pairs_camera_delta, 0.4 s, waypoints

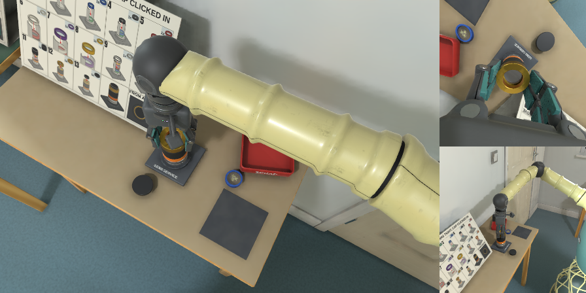R -99 -22 670, -7 41 91, -99 -11 -3, 56. Camera 1460, 8 -41 -91

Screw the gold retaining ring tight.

position x=-1 y=+1 z=+0 rotation rx=-3.3 ry=+19.4 rz=+43.2 grip=-11
